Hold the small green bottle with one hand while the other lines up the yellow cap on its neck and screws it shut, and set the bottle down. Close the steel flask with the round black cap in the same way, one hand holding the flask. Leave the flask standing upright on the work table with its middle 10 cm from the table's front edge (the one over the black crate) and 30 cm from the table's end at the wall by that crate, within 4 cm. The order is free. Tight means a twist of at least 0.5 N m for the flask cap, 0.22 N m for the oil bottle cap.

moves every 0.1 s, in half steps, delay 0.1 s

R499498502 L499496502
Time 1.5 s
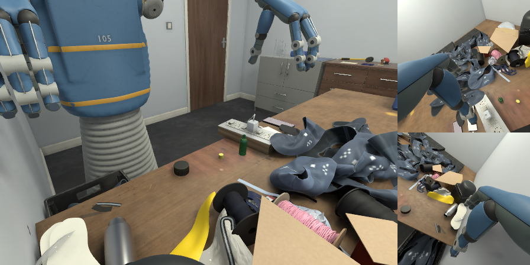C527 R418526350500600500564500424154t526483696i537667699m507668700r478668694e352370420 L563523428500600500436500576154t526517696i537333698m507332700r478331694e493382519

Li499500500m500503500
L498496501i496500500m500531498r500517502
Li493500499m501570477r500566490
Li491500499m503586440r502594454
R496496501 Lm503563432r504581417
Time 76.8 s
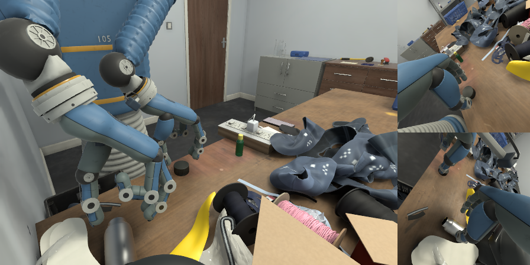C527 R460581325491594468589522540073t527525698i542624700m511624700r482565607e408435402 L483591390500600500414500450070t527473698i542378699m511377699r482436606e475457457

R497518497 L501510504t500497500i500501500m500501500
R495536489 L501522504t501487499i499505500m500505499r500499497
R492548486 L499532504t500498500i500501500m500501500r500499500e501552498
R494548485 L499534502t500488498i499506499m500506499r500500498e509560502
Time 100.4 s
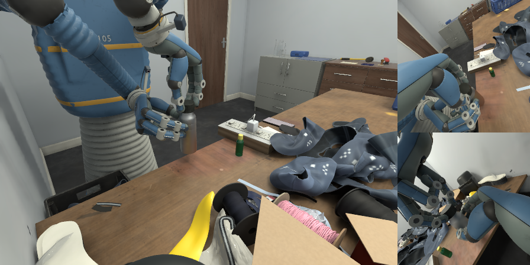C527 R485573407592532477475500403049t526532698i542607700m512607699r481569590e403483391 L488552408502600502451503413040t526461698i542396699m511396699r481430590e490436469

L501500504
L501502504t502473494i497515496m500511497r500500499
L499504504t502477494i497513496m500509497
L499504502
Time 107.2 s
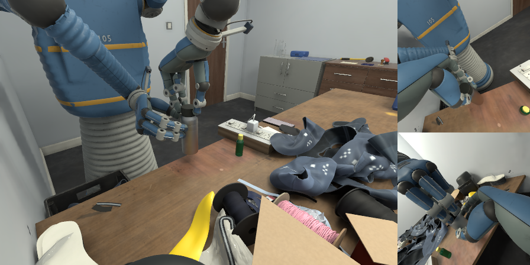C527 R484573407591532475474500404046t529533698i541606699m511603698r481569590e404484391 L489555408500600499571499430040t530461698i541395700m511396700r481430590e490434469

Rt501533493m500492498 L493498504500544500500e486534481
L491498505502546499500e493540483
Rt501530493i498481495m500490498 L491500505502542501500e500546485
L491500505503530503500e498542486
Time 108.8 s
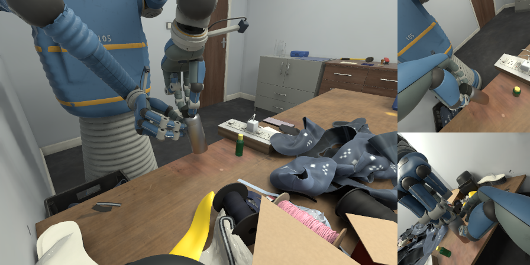C527 R484573408592532477475500403026t522546695i541601698m511596697r482568591e403483390 L490555408502600498541498409040t522460697i542396699m511394701r481430590e488436467

Rt506473503i501523501m500523502r500496510
Rt506476502i500513501r500498510 Lt506469492
Rt502493500i500504500m500506500r500499507 Lt505471493i498515495m500514494
Rt499506500m500502500r500500505 Lt505477495i498512496m500511496r500500499
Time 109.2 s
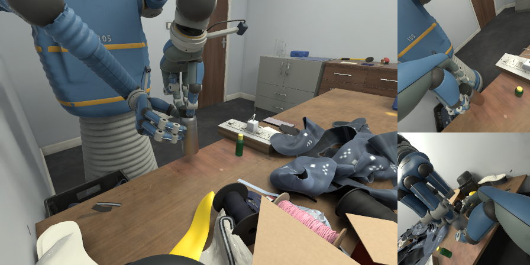C527 R485573407592532476475500403077t527520698i542624700m511620699r482565601e403483391 L489556408500600499541499409040t522461698i541396699m511395700r481430590e488437467

Rt498510500i500499500 Lt504478495
hold
hold
Rt500501500
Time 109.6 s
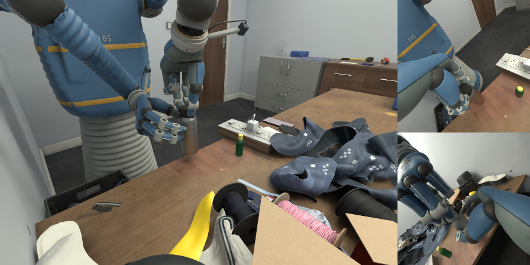C527 R485573407592532476475500403071t526526698i542623700m511622699r482565606e403483391 L489556408499600499541500409040t524462698i541396699m511395700r482431589e488437467

hold
hold
R502500501498500494500 L499496502500484500500
R506504500496500487500 L497496503500470500500
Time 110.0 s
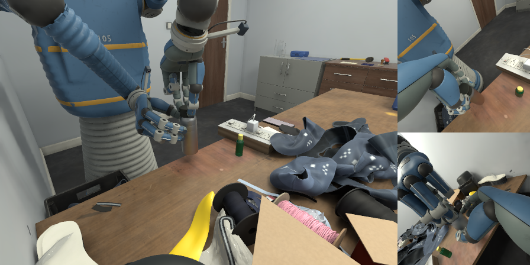C527 R485573407592532476475500403070t526526698i542623700m511622699r482565606e404483391 L489556408499600499541500409040t524462698i541396699m511395700r482431589e488437467

R509510502496500478500 L499496502498458501500
R511514501495502474500 L499496502498454501500t504474494i498514496m500512496r500500501
R508510500496502478500 L499496502498454501500t504470493i498516496m499514495
R506508500495502483500 L497494503498454501500t504467491i498517495m499515494
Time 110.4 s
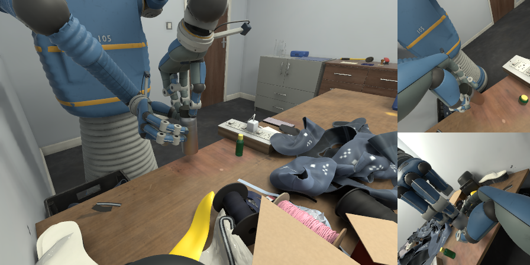C527 R486574407594522476475501403070t526526698i542623700m511622699r482565606e404489393 L489556408500600499559499419040t524462698i541396699m511395700r482430589e491437469

R502502501497500490500 L497494503498454501500
R499500502 L497494505496454501500
L497496505497454503500t504468492
L497496503497456503500
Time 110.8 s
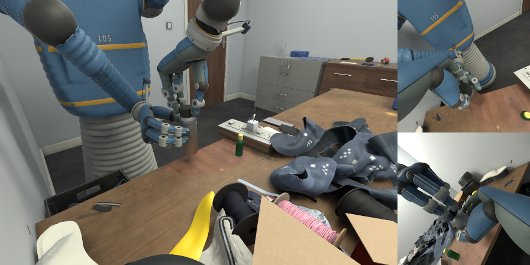C527 R488575407596514475474501403070t526526698i542623700m511622699r482565606e405494395 L488556408501600498579498439040t525461698i542396699m511395699r481430590e497435474

L499496502499468502500
hold
hold
hold
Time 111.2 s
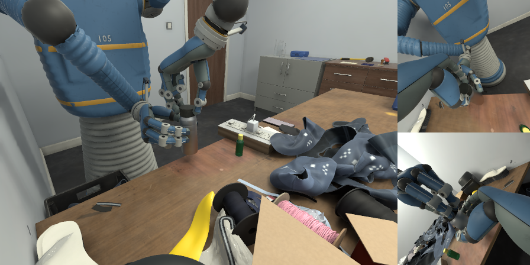C527 R488575407596514475475501403070t526526698i542623700m511622699r482565606e405494395 L488556408501600498590498457040t525461698i542396699m511395699r481430590e501432479

Rt500504500i500496500m500497501 Lt504473494i497514496m500512496r500500499
Rt500505500i500495500m500496501 Lt504477495i498513496m500510497
Rt500505500i500495500m500496500
Rt500504500i500495500m500495500
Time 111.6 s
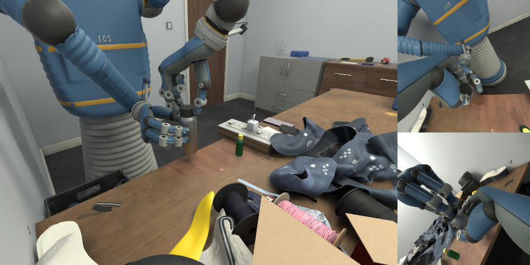C527 R488575407596514475475501403065t526529698i542620700m511620700r482565606e405494395 L488556408500600498590499457040t525462698i541396699m511395699r482430589e502432479

Rt500499500i500495500m500495500
Ri500495500m500495500
Ri500495500m500495500
Ri500495500m501495500
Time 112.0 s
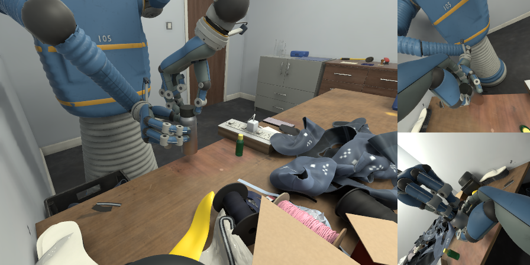C527 R488575407596514475475501403058t526530698i541614700m511614700r482565606e405494395 L488556408500600497590499457040t526462698i542396699m511395700r482431589e502432479

Ri500495500m501495500
Ri500495500m500495500
Rt500502500i500499500m500499500
Rt501515498i500495499m499495498r500500498
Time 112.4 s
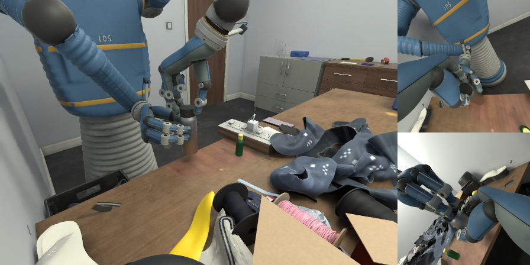C527 R488575407596514475475501403054t526528698i542608700m511609700r482565606e405494395 L488556408500600498590499457040t526462698i542396699m511395700r482431589e502432479

Rt502527495i499490497m499491496r500500495
Rt502535492i498485495m499485494
Ri498485496r500500495
Rt503534493i498483496m500484495r500500495
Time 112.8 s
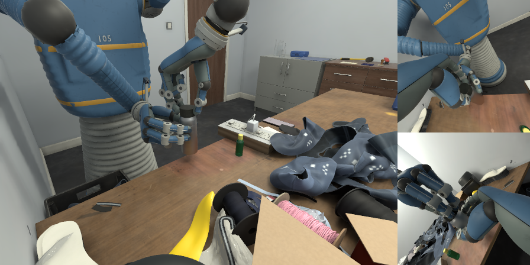C527 R488575407596514475475501403050t526532698i541608699m511608699r482565602e405494395 L488556408500600498590499457040t526462698i542396699m511395700r482431589e502432479

Lt503475494m500511496r500500501
Rr500501496 Lm500510496
Rt503534492r500501496 Lt503476495
hold
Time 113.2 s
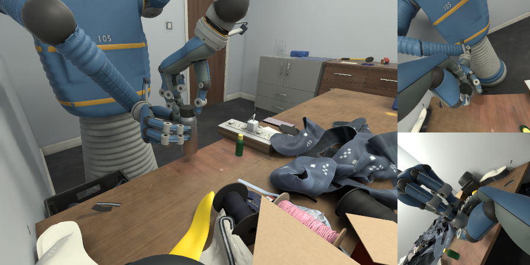C527 R488575407596514475475501403050t526532698i542607700m511608699r482565597e405494395 L488556408500600498590499457040t526462698i542396699m512395700r481431590e502432479

Rr500501496
L498496501499506498500
Rr500502497 L498496501499518498500
L496496501500528500500
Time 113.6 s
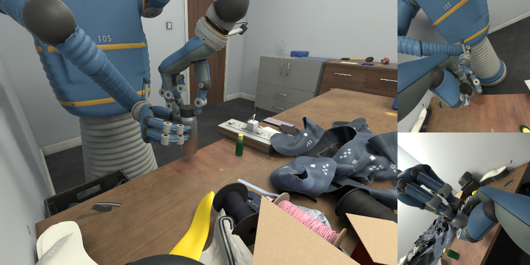C527 R488575407596515475475501403050t526532698i542607700m511608699r482567592e405494395 L488556408500600497589498455040t526462698i542396699m512396699r481430590e501432478

Rr500502498 L496496501502534499500
L499496502502532499500t500473494i497515496m499510497
L497496503501530498500t499470492i497517495m499511496
L497496503501524498500t497467491i497519495m500512496
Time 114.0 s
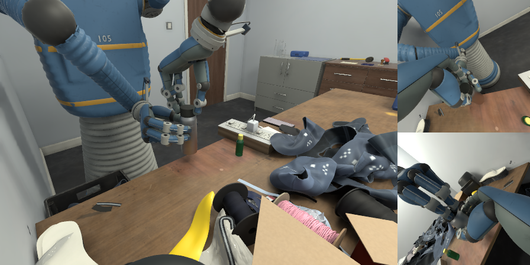C527 R488575407595515474474501404050t526531698i542607700m511607699r482569590e405494395 L488556408499600498580499440040t531462698i541395699m511397699r481430590e498435474

L497496503501520498500t496467491
L499496502501516498500t495467491
Lt494468491
hold
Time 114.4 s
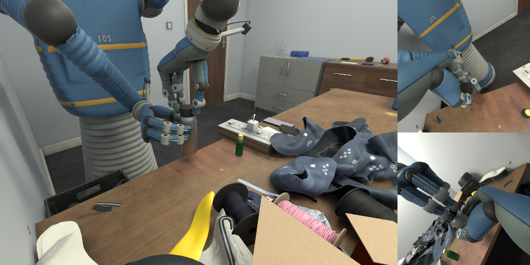C527 R488575407595515473473501404049t527531698i542606699m511607698r482569590e405494396 L488556408500600498574499433039t533461698i541394700m511397699r481430590e496436473

Lt492468491
hold
hold
L499496502498504501500t495484497i499510498m500506498
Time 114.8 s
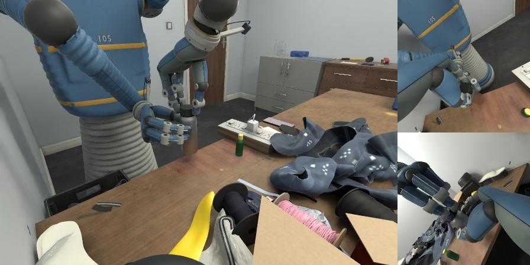C527 R488575407595515473473501404049t527531698i541605699m511606698r482569590e405494396 L488556408500600499573499432039t532461698i540394700m511397699r481430590e495436473

Lt501500500i500501500m500501500
Lt500502500i500499500m500499500
Lt499502500i500497500m500497500
Lt498503500i500497500m500496500
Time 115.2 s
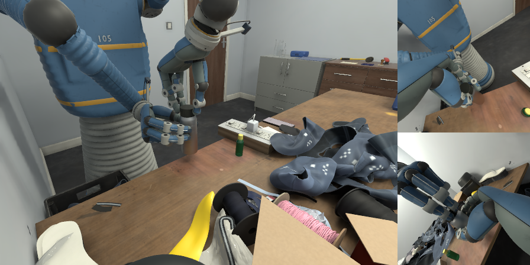C527 R488575407595515473473501404049t527531698i542606700m511607698r482569590e405494396 L488556408500600498573499432042t534463699i541393700m511397700r481430590e496435473

Lt497507500i500492500m500488500r500502504
Lt496512499i500484499m500482499r500502508
L499498502t495508499i501487499m501480498r500502508
Li501493500m500490500r500501509
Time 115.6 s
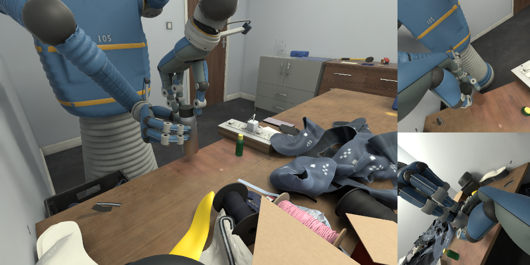C527 R487575407596515475474501403049t527531698i542606700m512607699r482569590e405494395 L488556408500600498572499431066t530472698i541380700m511381699r482433596e496436473

Lt497500500i501500500m500499500r500502508
L499484502r500502507
L499458502m500503500
L503436510500494500500
